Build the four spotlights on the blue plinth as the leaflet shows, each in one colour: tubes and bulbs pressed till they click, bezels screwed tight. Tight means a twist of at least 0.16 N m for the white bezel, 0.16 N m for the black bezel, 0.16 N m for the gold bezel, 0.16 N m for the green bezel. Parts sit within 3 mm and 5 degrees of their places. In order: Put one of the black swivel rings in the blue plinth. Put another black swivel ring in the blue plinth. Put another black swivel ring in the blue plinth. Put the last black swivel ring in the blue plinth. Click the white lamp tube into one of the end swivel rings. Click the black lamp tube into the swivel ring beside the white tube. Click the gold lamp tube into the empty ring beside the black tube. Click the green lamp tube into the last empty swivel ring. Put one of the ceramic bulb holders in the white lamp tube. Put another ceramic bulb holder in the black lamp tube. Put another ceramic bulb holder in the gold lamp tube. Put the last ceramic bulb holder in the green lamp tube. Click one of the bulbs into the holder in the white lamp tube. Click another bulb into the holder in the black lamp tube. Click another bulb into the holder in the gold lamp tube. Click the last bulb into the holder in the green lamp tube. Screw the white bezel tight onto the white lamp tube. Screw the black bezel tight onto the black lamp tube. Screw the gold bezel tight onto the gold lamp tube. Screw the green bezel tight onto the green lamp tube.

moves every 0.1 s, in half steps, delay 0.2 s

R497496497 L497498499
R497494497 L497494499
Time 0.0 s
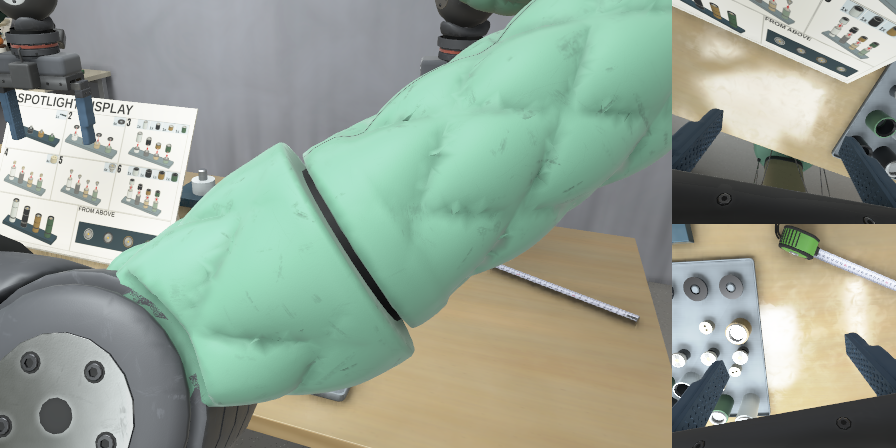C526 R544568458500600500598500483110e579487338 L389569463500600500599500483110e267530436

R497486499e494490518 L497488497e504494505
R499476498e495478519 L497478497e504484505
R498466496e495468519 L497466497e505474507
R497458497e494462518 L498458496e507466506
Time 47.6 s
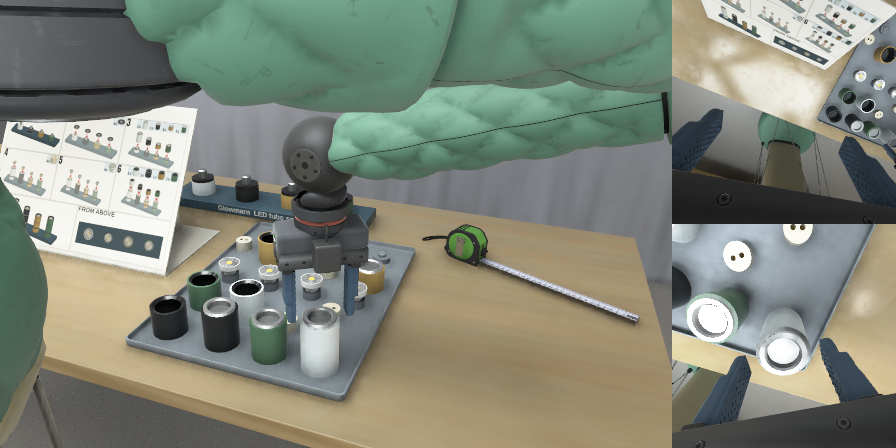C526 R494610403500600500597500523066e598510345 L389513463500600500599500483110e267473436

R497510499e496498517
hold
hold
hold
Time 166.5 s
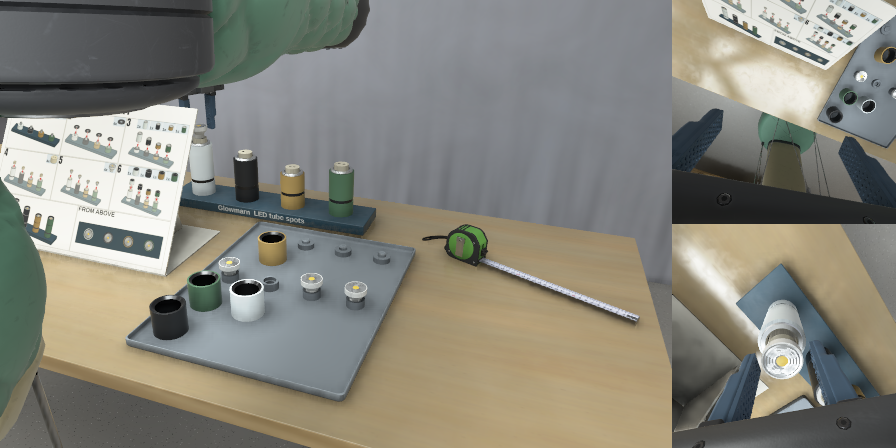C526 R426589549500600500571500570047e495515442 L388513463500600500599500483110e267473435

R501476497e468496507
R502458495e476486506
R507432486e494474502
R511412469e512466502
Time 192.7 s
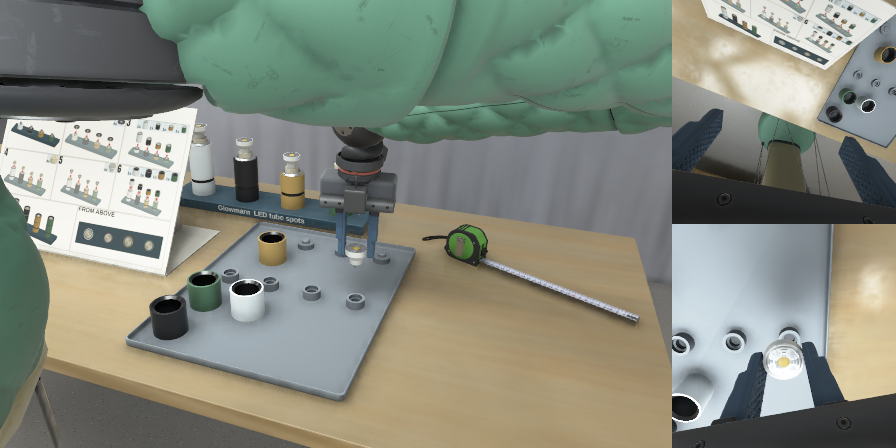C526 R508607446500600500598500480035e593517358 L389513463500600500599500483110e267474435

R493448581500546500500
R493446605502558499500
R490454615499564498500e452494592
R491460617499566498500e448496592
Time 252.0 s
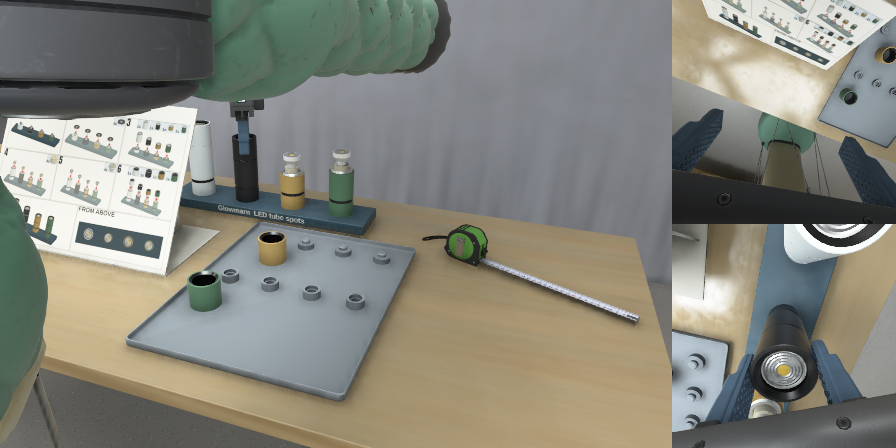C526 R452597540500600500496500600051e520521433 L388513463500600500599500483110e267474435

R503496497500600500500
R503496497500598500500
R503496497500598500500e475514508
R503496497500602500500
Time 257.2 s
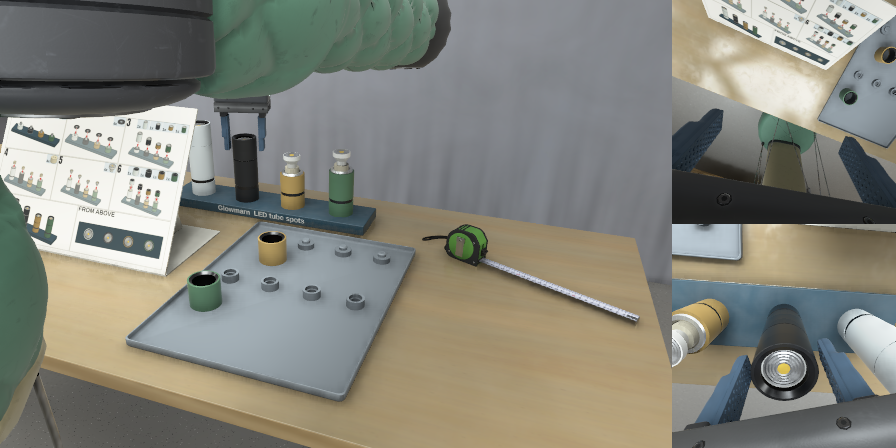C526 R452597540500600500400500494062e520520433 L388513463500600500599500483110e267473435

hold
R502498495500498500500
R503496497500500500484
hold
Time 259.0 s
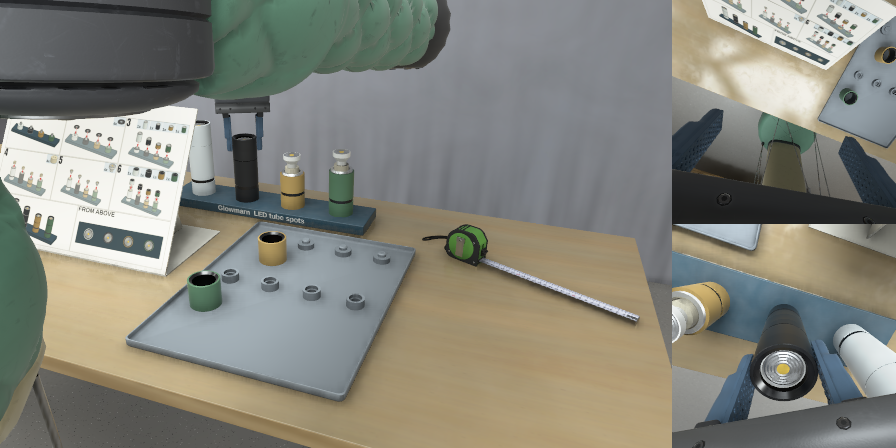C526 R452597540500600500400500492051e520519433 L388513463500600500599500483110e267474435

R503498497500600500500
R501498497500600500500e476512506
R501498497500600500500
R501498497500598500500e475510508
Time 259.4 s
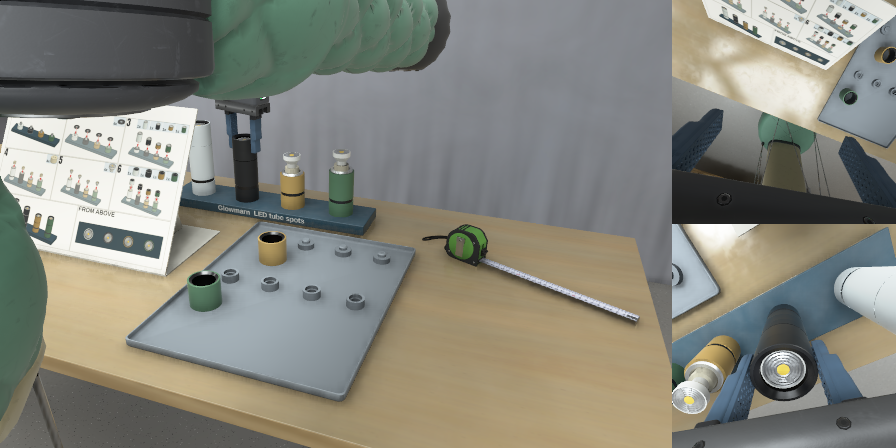C526 R452597540500600500422500563051e520521433 L388513463500600500599500483110e267473435

R503498497501602502500
R503498497500602500500
R503498497500602500500e477512508
R501498497501602502500
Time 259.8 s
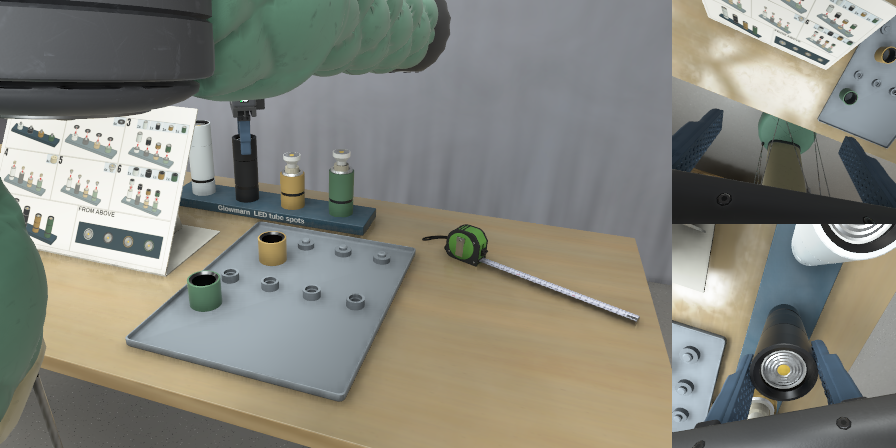C526 R452597540500600500487500599052e520521433 L388513463500600500598500483110e267474435

R501498497500600500500
R503498497500600500500e475516508
R503498497500598500500
R503498497500602500500e477512508
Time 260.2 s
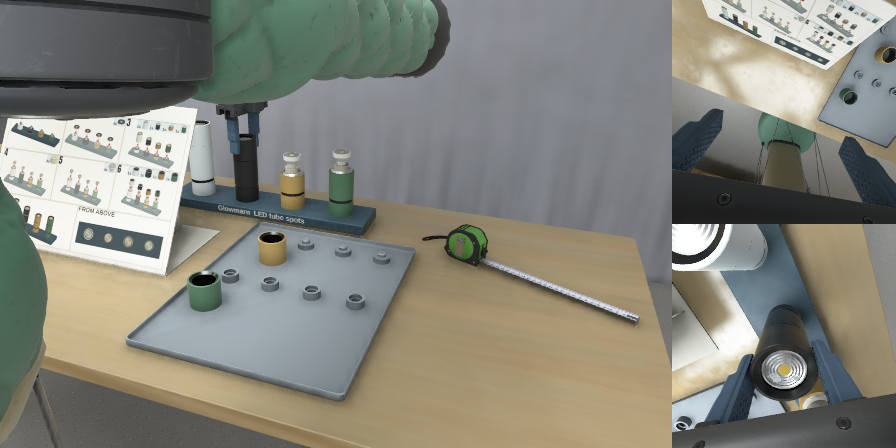C526 R452597540500600500561500579051e520522433 L388513463500600500599500483110e267474435

R503498497500600500500
R501498497500600500500e473514509
R501498497500602500500
R501498497500600500500e476512506
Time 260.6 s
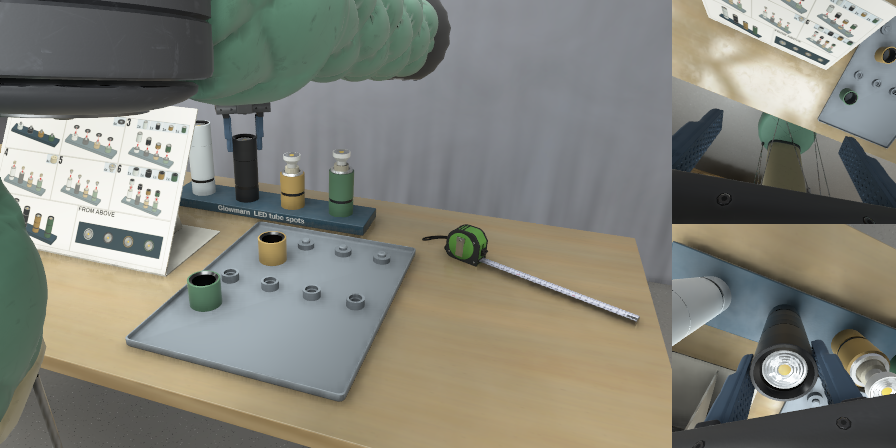C526 R452597539500600500599500516051e520523433 L388513463500600500599500483110e267474435

R503498497501598502500
R503498497500598500500
R503498497500600500500e475514508
R501498497501602502500
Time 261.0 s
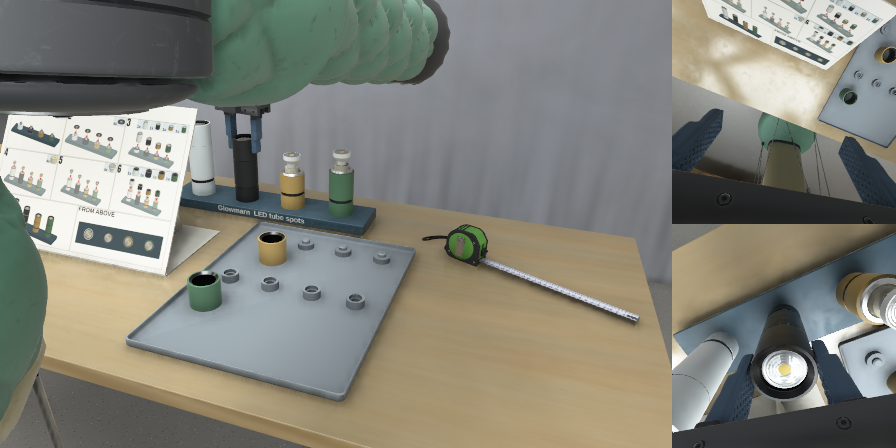C526 R452597539500600500582500442051e520525432 L388513463500600500599500483110e267473435

R503498497500602500500e475512508
R503498497501600502500
R503498497501600502500
R503498497500600500500e475514508
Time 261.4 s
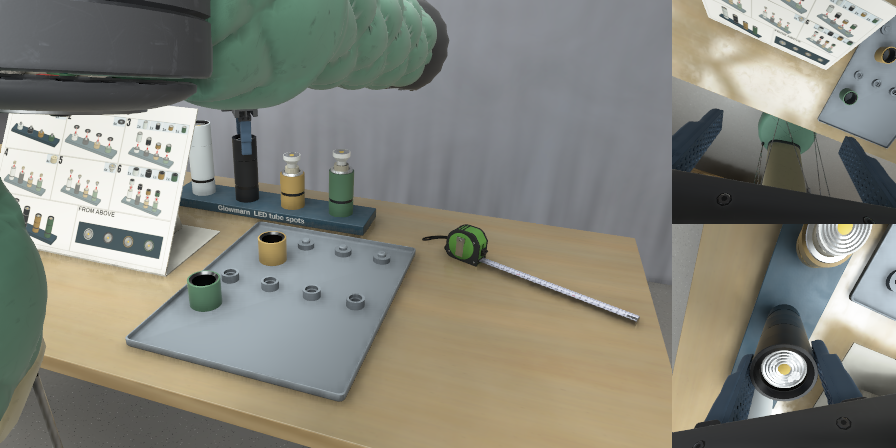C526 R452597540500600500519500402051e520526432 L388513463500600500599500483110e267474435

R503498497500594500511
R503498497500558500500
R503498497500518500500
R501496497
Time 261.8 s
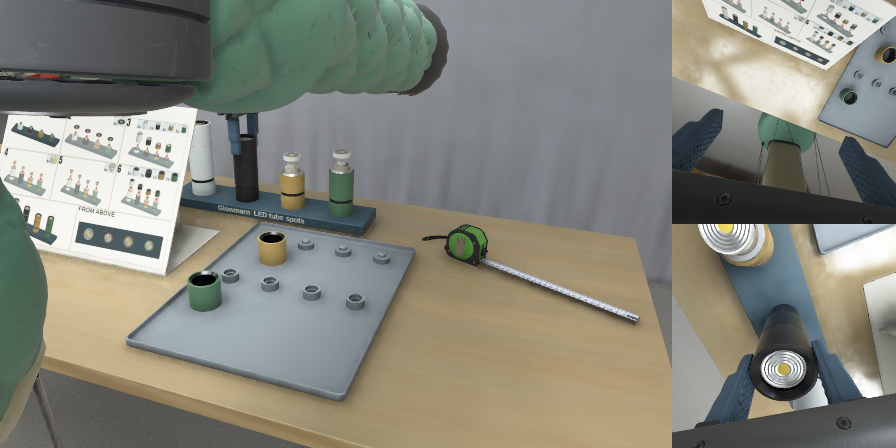C526 R452597540500600500447500415051e520528432 L388513463500600500599500483110e267474435

R499496498500492500500
R499496498500458500500e474496511
R501496497500418500500
R503494497502400499500
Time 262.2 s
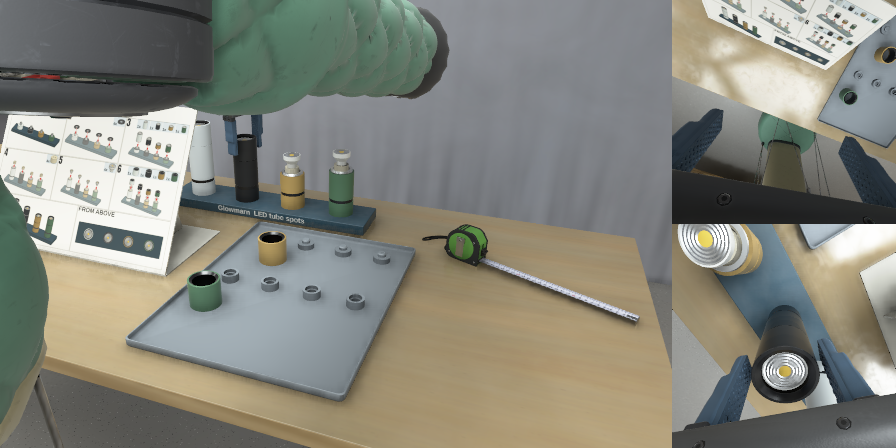C526 R452597540500600500442500419063e520528432 L388513463500600500599500483110e267474435

R503498497500398500500e479500507
R503496497500400500500
R501496497500400500500
R501498497500398500500e476500510
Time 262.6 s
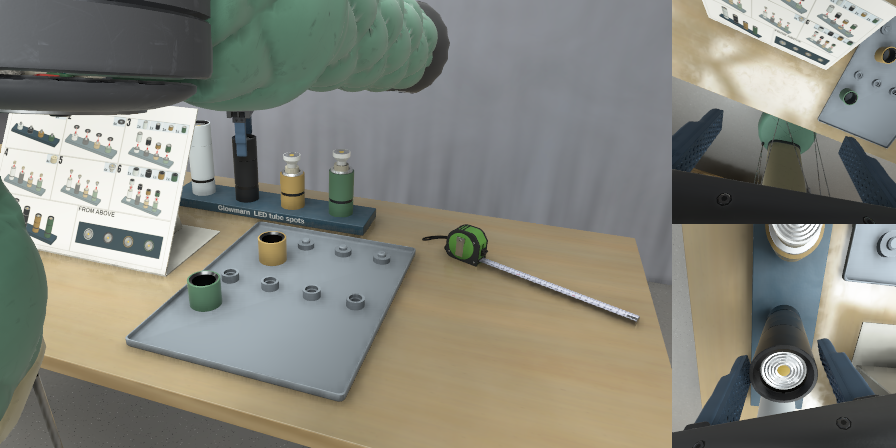C526 R452597540500600500508500400063e520526432 L388513463500600500599500483110e267474435

R501496497500400500500
R501496497500400500500
R501496497500400500500e477502508
R501496497500398500500
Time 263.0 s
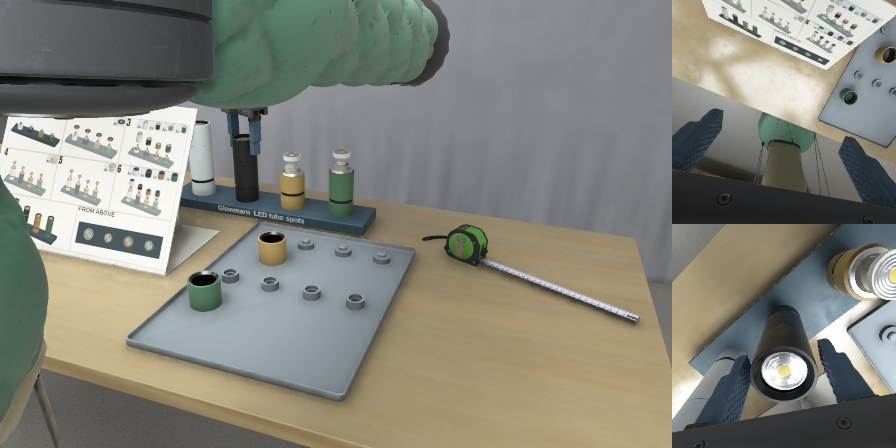C526 R452597540500600500576500435063e520525432 L388513463500600500599500483110e267474435

R501494497500396500500e477500508
R502498495500398500500
R503496497500408500500e476502510
R501498497500442500500
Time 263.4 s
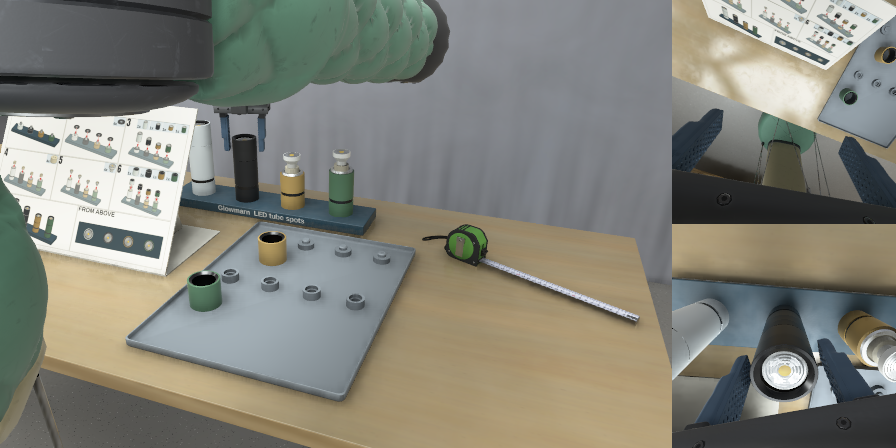C526 R452597540500600500600500507063e520524433 L388513463500600500599500483110e267474435

R501496497500478500500
hold
R501496497500502500484
hold
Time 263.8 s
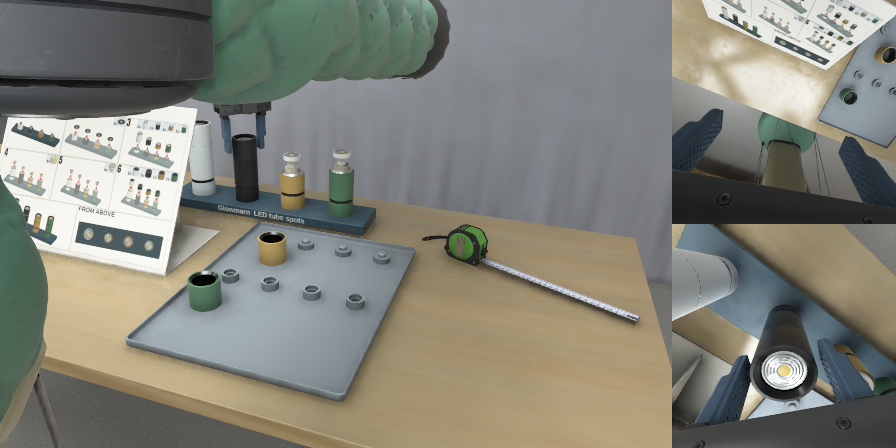C526 R452597540500600500587500550063e520523433 L388513463500600500599500483110e267474435

hold
hold
R503498497501506502500
R503498497501544502493
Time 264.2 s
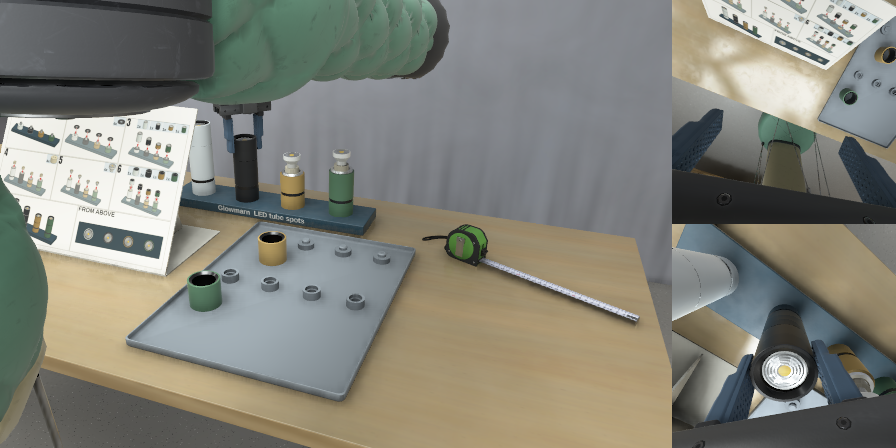C526 R452597540500600500587500549052e520523433 L388513463500600500599500483110e267474435

R503498497500586500500e477512508
R503498497500604500504
R503498497500606500500
R503498497500604500500e475512508
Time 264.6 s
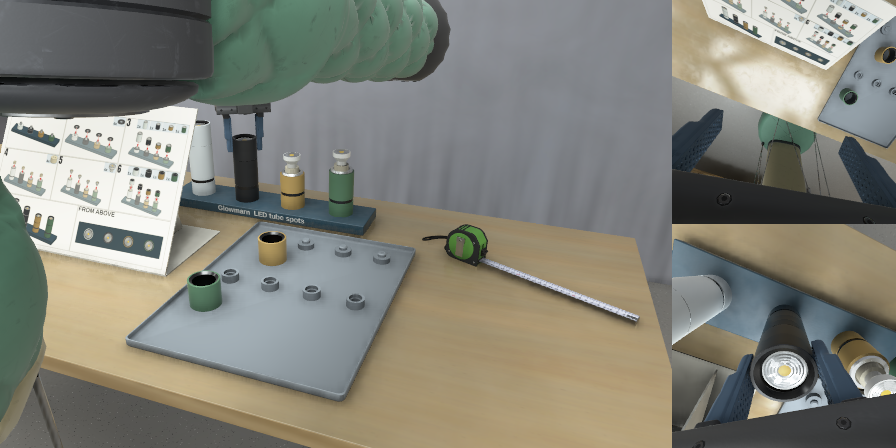C526 R452597540500600500599500517051e520523433 L388513463500600500599500483110e267474435

R503498497500604500500
R501498497500606500500
R501498497500604500500e473514509
R503498497500600500500
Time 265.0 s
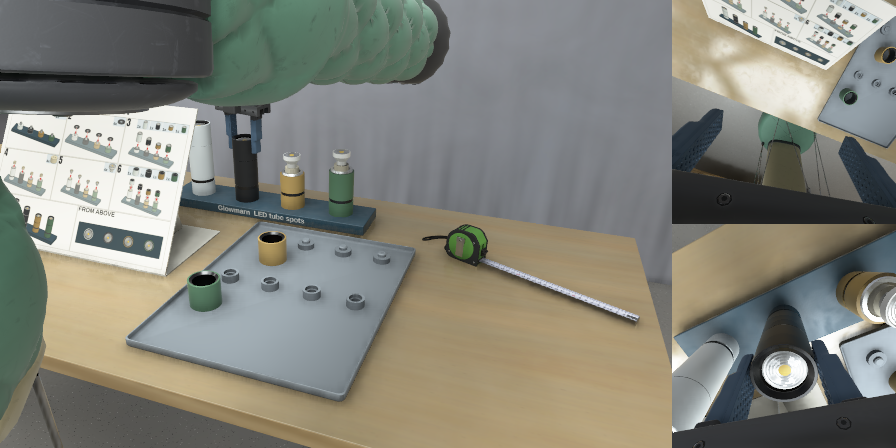C526 R452597540500600500580500440051e520525432 L388513463500600500599500483110e267473435

R503498497500594500500
R503498497500578500500e475514508
R501498497501556502500
R501496497501532502500
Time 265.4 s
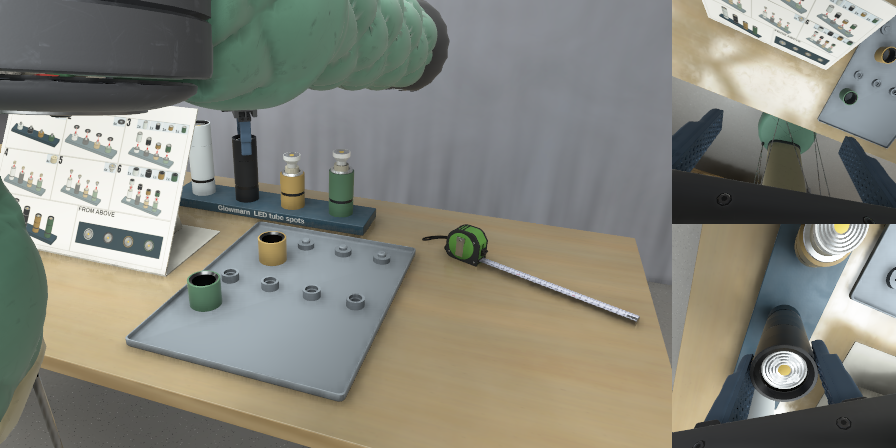C526 R452597540500600500517500401052e520527432 L388513463500600500599500483110e267474435

hold
hold
hold
hold
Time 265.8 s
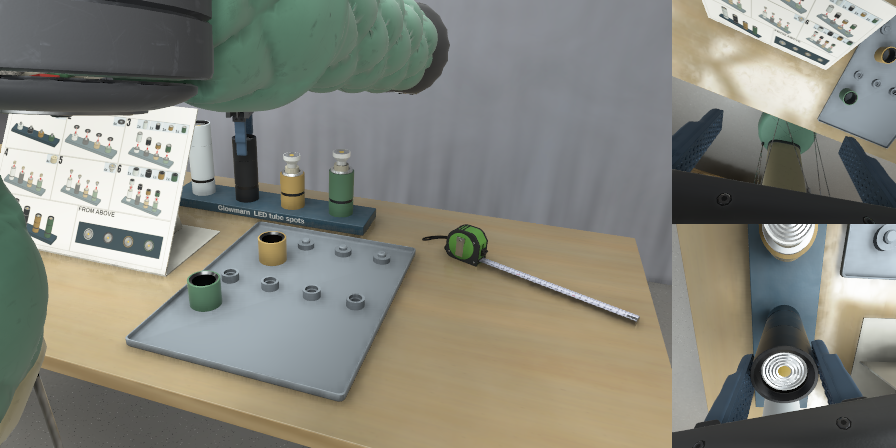C526 R452597540500600500492500400052e520527432 L388513463500600500599500483110e267474435

hold
R499494498
hold
hold
R502496495500500500500
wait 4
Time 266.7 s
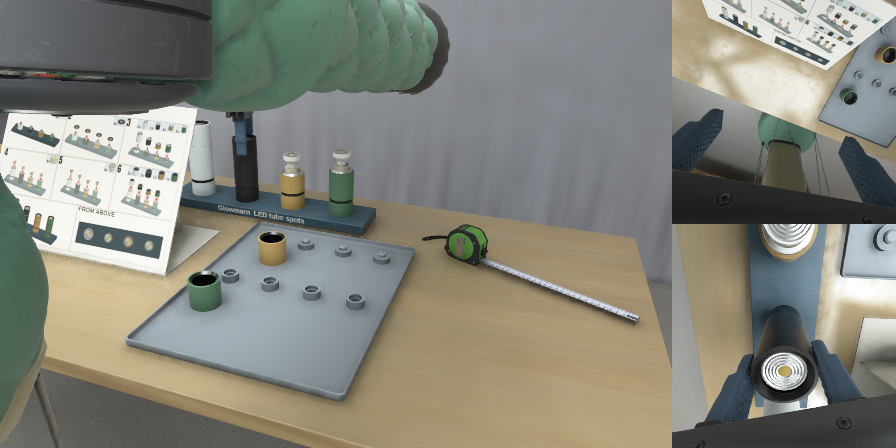C526 R452597540500600500492500400051e520527432 L388513463500600500599500483110e266474435

hold
hold
hold
R502496495500500500513
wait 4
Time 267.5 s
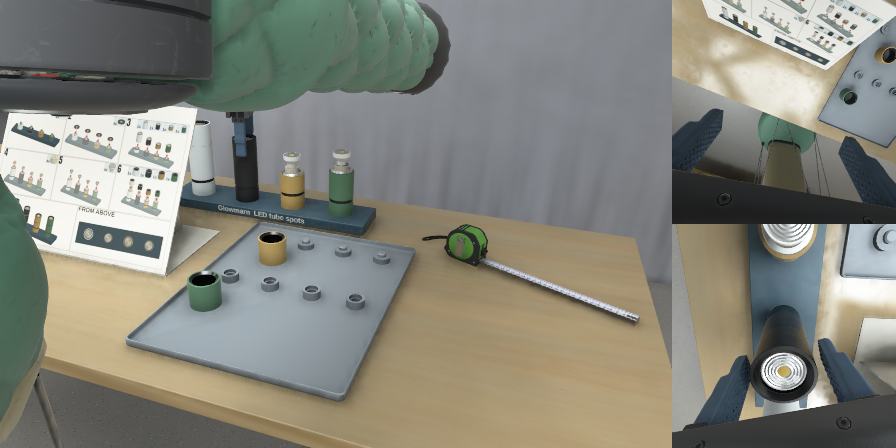C526 R452597539500600500492500400064e521527432 L388513463500600500599500483110e266473435

R500494500500502500500
R498490501
R499476498500502500500
R501458497
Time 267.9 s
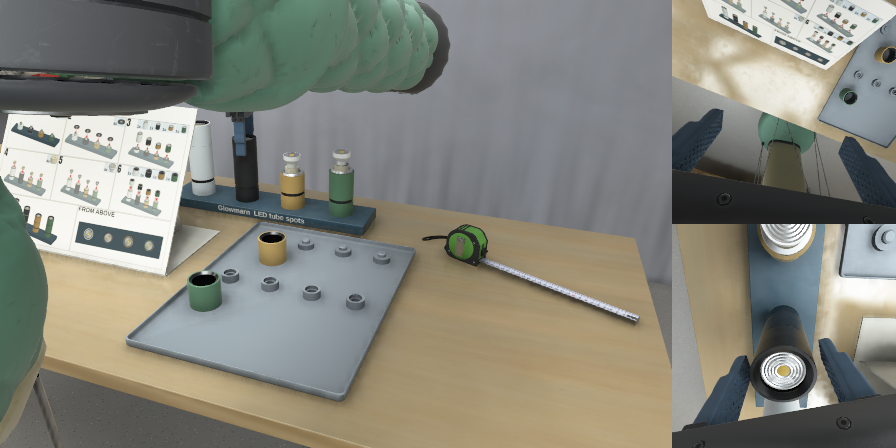C526 R452596539500600500491500400064e520527432 L388513463500600500599500483110e267474435

R504438494500498500500
R504426485500490500500
R511436465501470502500e520472496
R517456443500448500500
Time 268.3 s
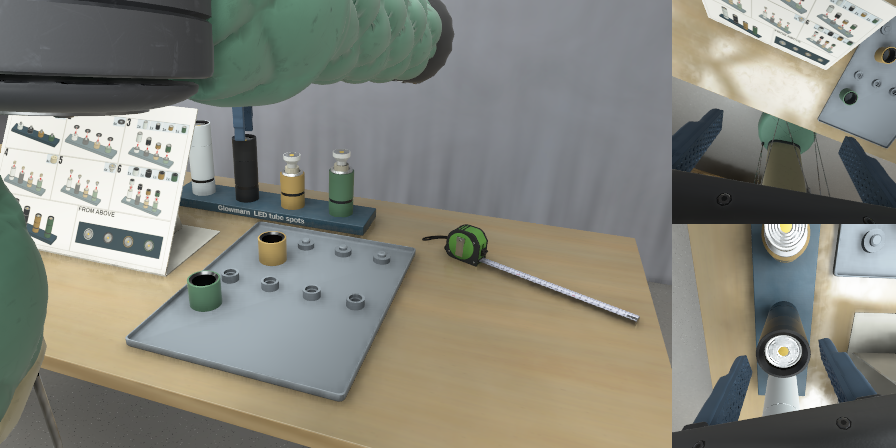C526 R452586539500600500493500400064e521524432 L388513463500600500599500483110e267474435

R528478427500430500500
R528496418500422500500
R530512413500416500500e557508465
R527520415498416501500
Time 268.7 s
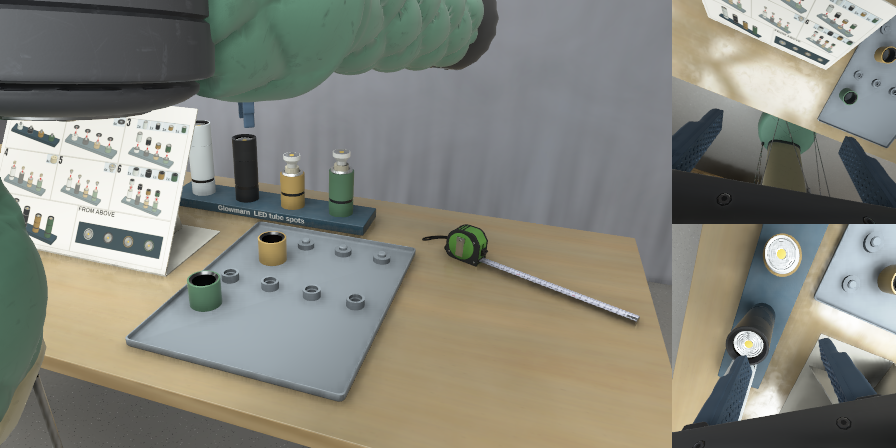C526 R456579526500600501535501406064e533518427 L388513463500600500598500483110e267474435

R528528412498418501500
R527536410498416501500
R529538414500418500500e544516461
R530546411499416498500e546512459
